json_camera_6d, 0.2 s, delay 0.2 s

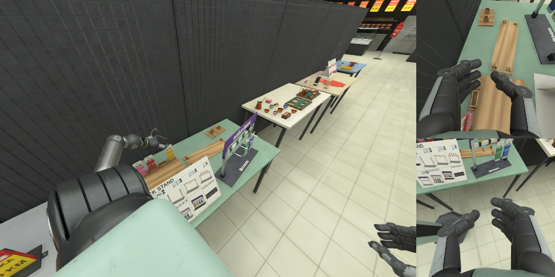R 426 252 336, -26 8 96, 89 -38 27, 21, tips 0 -20 145, 23 18 147, 0 18 146, -23 18 147. L -291 34 939, 47 8 88, 74 50 -44, 18, tips 0 19 145, 23 -17 146, 0 -17 147, -23 -17 147. Base. Head 44 41. Camera 891, 0 -76 -65
{"right": {"position": [0.426, 0.252, 0.336], "rotation": [-0.383, -0.923, -0.027, 0.886, -0.376, 0.271], "gripper": 0.021, "thumb": [0.000, -0.020, 0.145], "index": [0.023, 0.018, 0.147], "middle": [0.000, 0.018, 0.146], "ring": [-0.023, 0.018, 0.147]}, "left": {"position": [-0.291, 0.034, 0.939], "rotation": [0.477, -0.860, -0.182, 0.742, 0.505, -0.441], "gripper": 0.018, "thumb": [0.000, 0.019, 0.145], "index": [0.023, -0.017, 0.146], "middle": [0.000, -0.017, 0.147], "ring": [-0.023, -0.017, 0.147]}, "base": [0.000, 0.000, 0.000], "head": [0.762, 0.713]}

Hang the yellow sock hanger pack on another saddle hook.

{"right": {"position": [0.426, 0.252, 0.336], "rotation": [-0.383, -0.923, -0.026, 0.886, -0.376, 0.271], "gripper": 0.021, "thumb": [0.000, -0.020, 0.145], "index": [0.023, 0.019, 0.147], "middle": [0.000, 0.019, 0.147], "ring": [-0.023, 0.019, 0.147]}, "left": {"position": [-0.349, 0.059, 0.977], "rotation": [0.466, -0.867, -0.175, 0.741, 0.491, -0.458], "gripper": 0.018, "thumb": [0.000, 0.019, 0.145], "index": [0.023, -0.016, 0.146], "middle": [0.000, -0.017, 0.146], "ring": [-0.023, -0.017, 0.146]}, "base": [0.000, 0.000, 0.000], "head": [0.762, 0.713]}
